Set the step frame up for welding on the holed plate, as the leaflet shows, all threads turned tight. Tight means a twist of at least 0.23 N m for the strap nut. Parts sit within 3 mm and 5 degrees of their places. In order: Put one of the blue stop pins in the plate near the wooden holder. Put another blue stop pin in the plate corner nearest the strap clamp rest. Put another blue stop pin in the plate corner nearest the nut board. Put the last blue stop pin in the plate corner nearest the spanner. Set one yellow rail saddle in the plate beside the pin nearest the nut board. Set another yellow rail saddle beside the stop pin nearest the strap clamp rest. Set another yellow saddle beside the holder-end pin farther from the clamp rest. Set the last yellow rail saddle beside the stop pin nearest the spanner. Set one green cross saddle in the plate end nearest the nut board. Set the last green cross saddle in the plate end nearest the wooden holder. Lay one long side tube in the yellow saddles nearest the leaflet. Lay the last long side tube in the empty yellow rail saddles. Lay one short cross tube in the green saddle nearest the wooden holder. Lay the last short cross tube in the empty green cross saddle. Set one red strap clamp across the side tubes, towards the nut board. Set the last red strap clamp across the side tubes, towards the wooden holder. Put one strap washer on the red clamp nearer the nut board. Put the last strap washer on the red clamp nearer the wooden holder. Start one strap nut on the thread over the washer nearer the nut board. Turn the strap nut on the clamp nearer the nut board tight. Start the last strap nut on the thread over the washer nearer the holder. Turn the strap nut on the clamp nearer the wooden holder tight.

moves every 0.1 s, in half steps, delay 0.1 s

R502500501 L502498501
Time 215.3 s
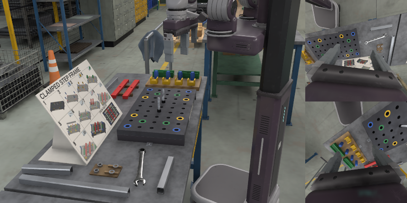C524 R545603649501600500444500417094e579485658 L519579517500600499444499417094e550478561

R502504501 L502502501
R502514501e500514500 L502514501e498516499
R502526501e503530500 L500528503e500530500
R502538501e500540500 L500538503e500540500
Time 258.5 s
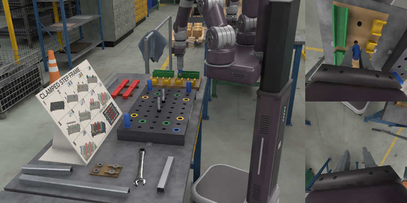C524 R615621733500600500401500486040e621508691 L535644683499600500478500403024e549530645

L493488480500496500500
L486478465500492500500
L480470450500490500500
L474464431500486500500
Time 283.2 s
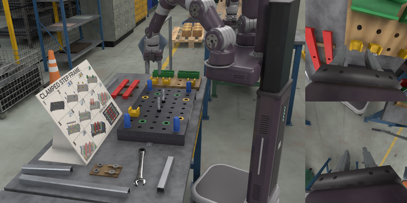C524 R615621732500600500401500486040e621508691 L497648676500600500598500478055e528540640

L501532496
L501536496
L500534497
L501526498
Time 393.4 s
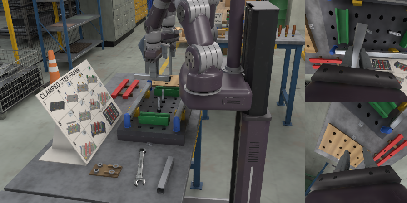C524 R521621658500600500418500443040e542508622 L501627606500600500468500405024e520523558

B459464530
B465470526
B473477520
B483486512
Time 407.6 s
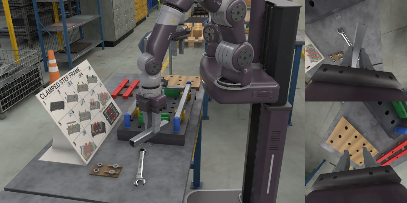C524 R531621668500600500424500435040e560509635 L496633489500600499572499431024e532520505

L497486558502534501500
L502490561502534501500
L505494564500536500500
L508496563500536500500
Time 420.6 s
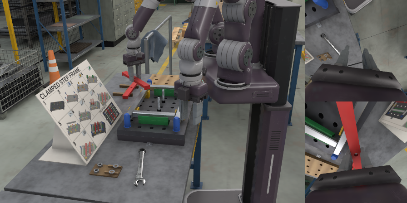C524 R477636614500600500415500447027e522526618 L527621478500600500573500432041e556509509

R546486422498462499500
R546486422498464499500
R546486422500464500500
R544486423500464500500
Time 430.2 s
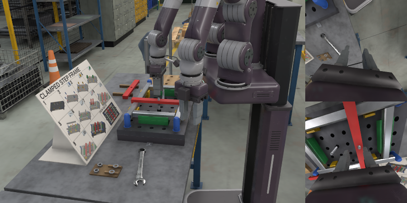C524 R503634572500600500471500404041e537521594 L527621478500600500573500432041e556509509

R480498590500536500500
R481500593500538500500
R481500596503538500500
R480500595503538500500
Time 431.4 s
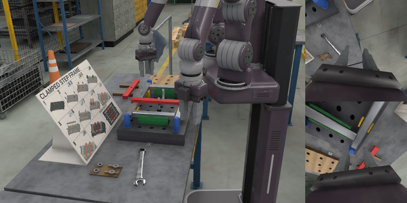C524 R490635630500600499409500458041e531521624 L527621478500600500573500432041e556509509

R465528574502538501500
R461536566502538501500
R456544559502538501500
R452550554502538501500
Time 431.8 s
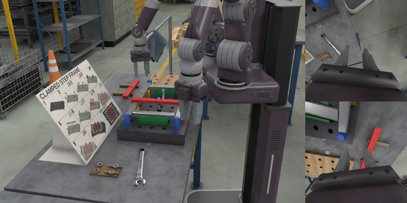C524 R481642645501600499401501486041e523528633 L527621478500600500573500432041e556509509

R451556549502536501500
R457552541502532501500
R463544533502528501500
R474532525500522503500
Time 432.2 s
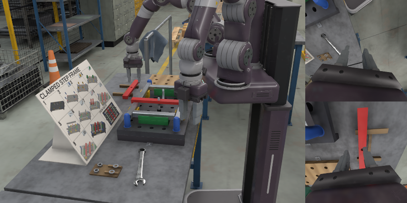C524 R471653655501600499401501511041e513540640 L527621478500600500573500432041e556509509

R482522517500514503500
R490514510502508501500
R495506504502504501500
R499502502
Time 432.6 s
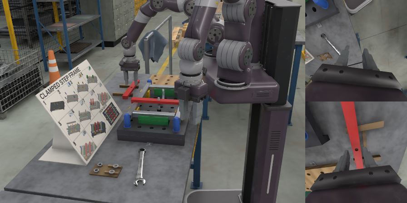C524 R468658658501600500402501521041e510547643 L527621478500600500573500432041e556509509

hold
R502498501
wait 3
R501498498
hold
R501498498
hold
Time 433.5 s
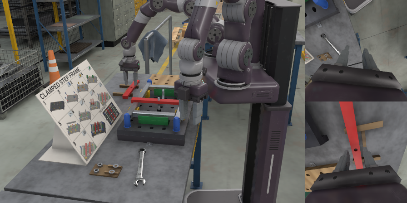C524 R467658658500600500402500521041e510547643 L527621478500600500573500432041e556509509

hold
R503504500500502500500
R504512498
R504522498
R501528498
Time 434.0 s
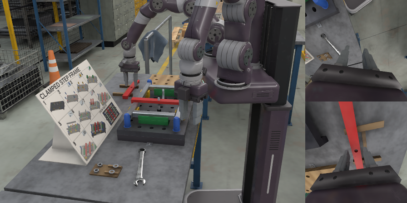C524 R467660658500600500402500522041e509548643 L527621478500600500573500432041e556509509

R500524500
R500514500499500502500
hold
R503500500
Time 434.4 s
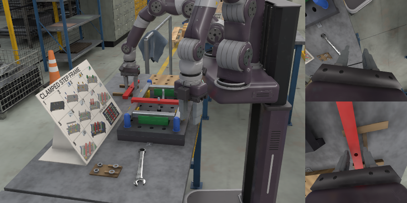C524 R467664657500600499402500522041e508552643 L527621478500600500573500432041e556509509

hold
R502498501500500500482
hold
hold
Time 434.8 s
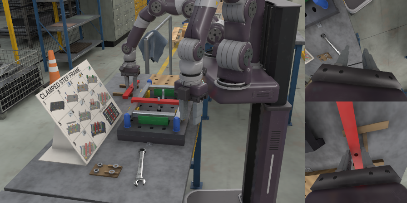C524 R467664658500600499402500522027e508552643 L527621478500600500573500432041e556509509

hold
R503494500500500500490
R503486500500500500490
R500468500500500500490
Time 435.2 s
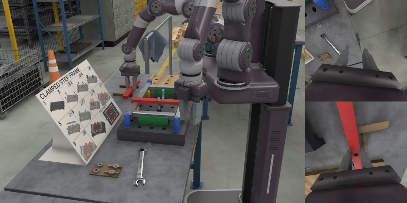C524 R468664657500600499402501522027e508552643 L527621478500600500573500432041e556509509

R500446500
R503432500
R503430500
R500442500
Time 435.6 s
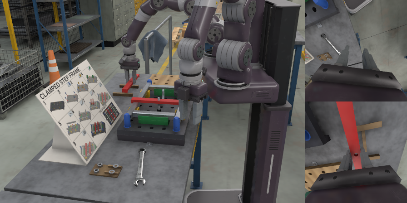C524 R468654658500600499402500522027e510545642 L527621478500600500573500432041e556509509

R503460500
R502476501
R500488500
hold
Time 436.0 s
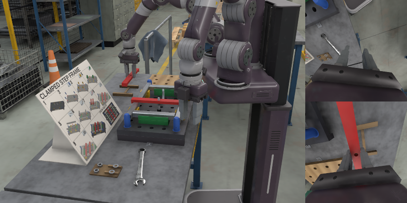C524 R468647658500600499402501522027e513540641 L527621478500600500573500432041e556509509

hold
hold
R508490499502496501500
R516486499502494501500
R527480497500488500500
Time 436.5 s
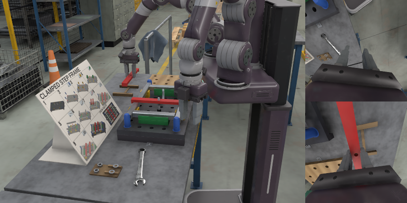C524 R468647658500600500402500521027e514539641 L527621478500600500573500432041e556509509

R538476496500482500500
R552470494500476500500
R562462494500470500500
R569460491498466499500
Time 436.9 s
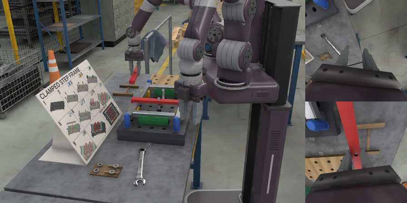C524 R476643657499600500400499507027e519533640 L527621478500600500573500432041e556509509

R570460487500464497500
R563464479501466498500
R557468473501464498500
R552472464498464499500
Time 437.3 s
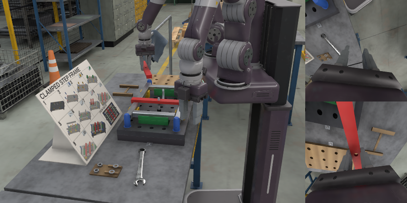C524 R490635654499600500402499481027e530523637 L527621478500600500573500432041e556509509

R545476456498466499500
R537482447500464500500
R531486438500464500500
R524490431498464499500
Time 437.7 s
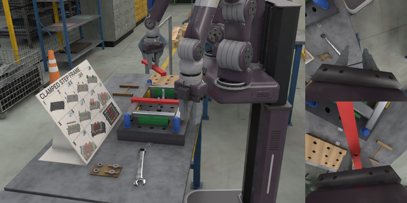C524 R499631645499600500411500454027e538517631 L527621478500600500573500432041e556509509

R519492424498464499500
R516494422500464500500
R515496419500464500500
R515496416498464499500
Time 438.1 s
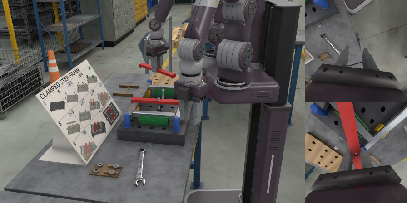C524 R503630629500600501427500432027e542515624 L527621478500600500573500432041e556509509

R514494418498464499500
R515494419498464499500
R515496419498464499500
R515496419498464499500
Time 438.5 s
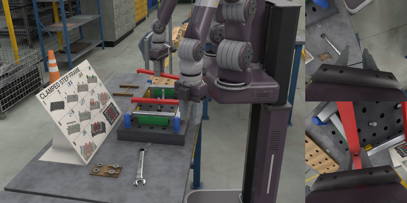C524 R506630612500600501448501414027e544514616 L527621478500600500573500432041e556509509

R514496424498466499500
R513498435497472500500
R511504448497476500500
R507514468500486500500
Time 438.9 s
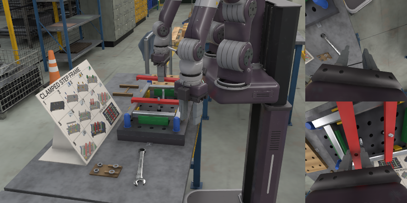C524 R509630596500600500471500404027e544514609 L527621478500600500573500432041e556509509

R504520485500494500500
R501516496
R501506498
hold
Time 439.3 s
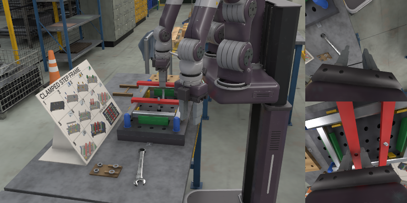C524 R510635591500600500478500402027e541517605 L527621478500600500573500432041e556509509

hold
hold
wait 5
R502498501
R502500504
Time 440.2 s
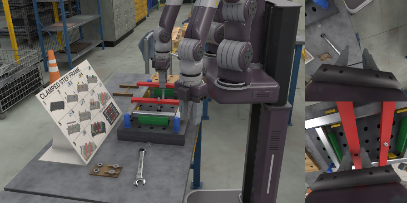C524 R510635591500600500478500402027e541517605 L527621478500600500573500432041e556509509

R502502504
R503504502
R502506501
R500506503
